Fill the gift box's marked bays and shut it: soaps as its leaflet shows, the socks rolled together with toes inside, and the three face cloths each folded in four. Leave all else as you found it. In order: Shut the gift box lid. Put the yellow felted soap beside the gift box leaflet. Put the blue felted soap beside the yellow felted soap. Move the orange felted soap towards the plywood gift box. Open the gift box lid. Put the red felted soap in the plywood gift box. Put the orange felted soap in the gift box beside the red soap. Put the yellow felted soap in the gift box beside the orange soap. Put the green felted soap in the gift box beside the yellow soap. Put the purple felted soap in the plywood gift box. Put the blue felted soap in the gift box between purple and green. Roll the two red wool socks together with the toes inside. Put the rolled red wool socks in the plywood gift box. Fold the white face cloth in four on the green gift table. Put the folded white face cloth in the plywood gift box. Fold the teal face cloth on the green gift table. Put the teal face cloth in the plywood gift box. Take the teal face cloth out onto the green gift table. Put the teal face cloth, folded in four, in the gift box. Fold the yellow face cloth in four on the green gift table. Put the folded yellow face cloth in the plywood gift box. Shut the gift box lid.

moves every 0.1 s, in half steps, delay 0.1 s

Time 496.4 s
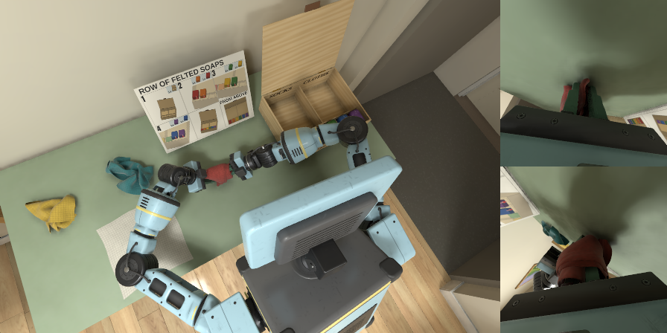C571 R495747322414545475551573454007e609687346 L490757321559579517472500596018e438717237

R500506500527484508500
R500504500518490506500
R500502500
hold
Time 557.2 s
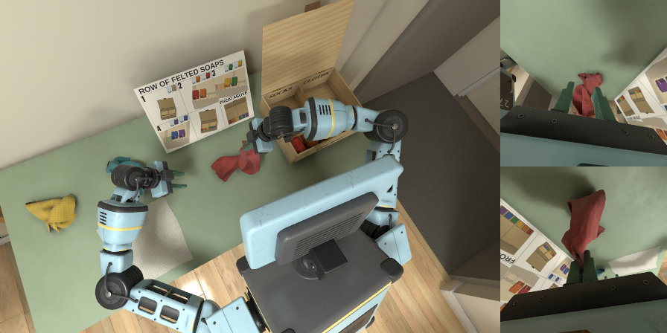C571 R520713339460592497523507403003e619659339 L466728310559579517472500596036e432704227

R507504497515476483500
R507502497515474483500
R509502496512474482500
R509502496512476482500e474486489
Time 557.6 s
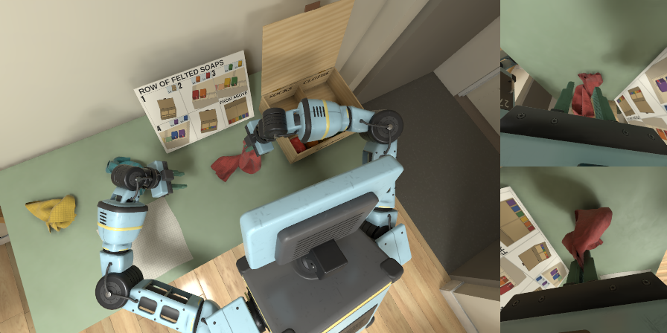C571 R522714339473596501542513410003e614657338 L466728310559579517472500596036e432704227

R509500496510476483500e474486489
R508500494509474481500e475490491
R508500494507474482500e473494492
R504500498504484490500
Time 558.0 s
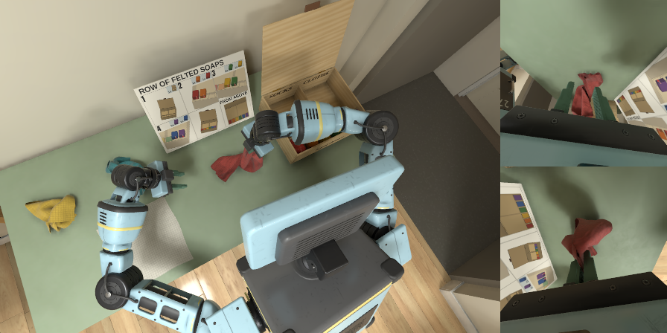C571 R524714337486599504560512421003e609655336 L466728310559579517472500596036e432704227

R502500499
hold
hold
hold
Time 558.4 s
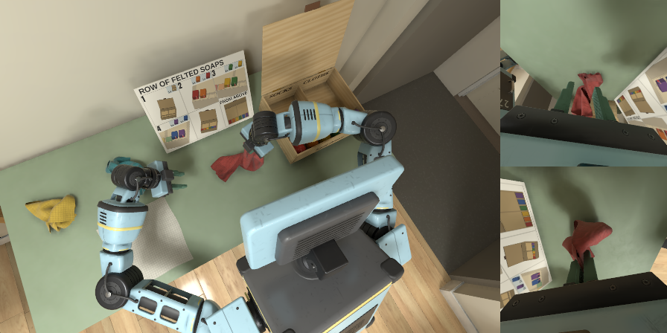C571 R524714337489599505564511424003e607654335 L466728310559579517472500596036e432704227

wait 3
R500500500504460498500
R500500500507420497500
R500500500509406496500e499518509
R500500500511404495500
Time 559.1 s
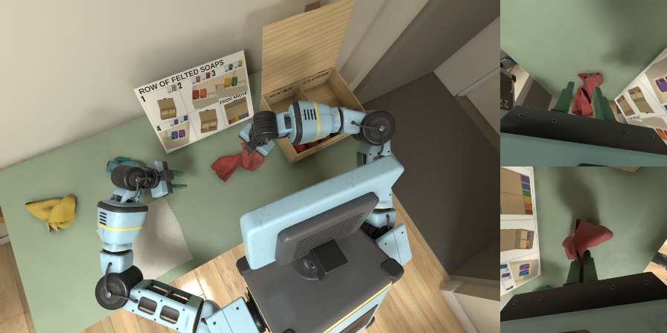C571 R524714337489599505584512447003e607657337 L466728310559579517472500596036e432704227

R497500499511404495500
R500500500508404494500e497516508
R500500500508406494500
R500500500509406496500
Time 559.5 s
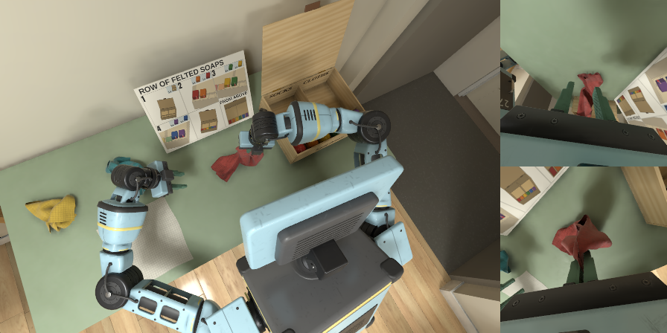C571 R524714337489599505598510517003e607660339 L466728310559579517472500596036e432704227

R500502500509404496500e500514506
R500500500509404496500
R500500500509406496500
R500500500510412494500
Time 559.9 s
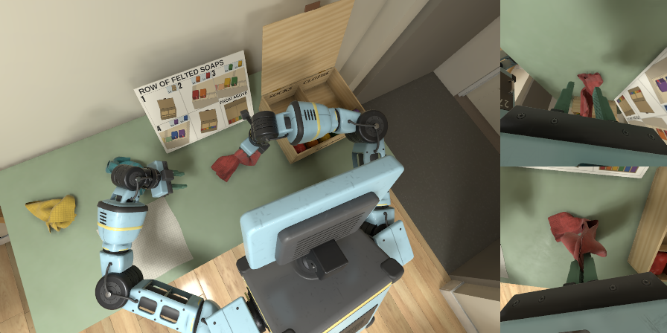C571 R524714337489599505562503579003e607664340 L466728310559579517472500596036e432704227

R504498498514436487500e487494495
R505498496520466485500
R505494496524480485500
R504490500526482485500
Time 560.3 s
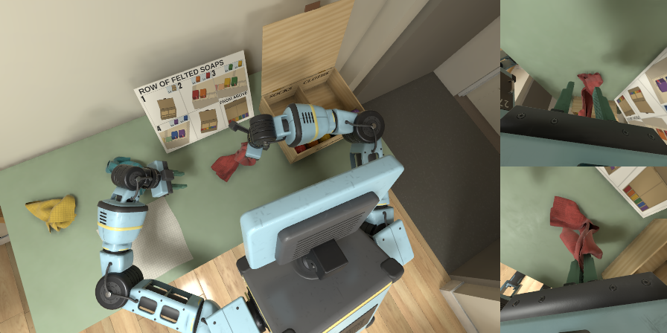C571 R525714337493599510520492598003e604664340 L466728310559579517472500596036e432704227

R502488506527484487500
R500486506528484490500
R497484508529482492500
R496484510530482494500
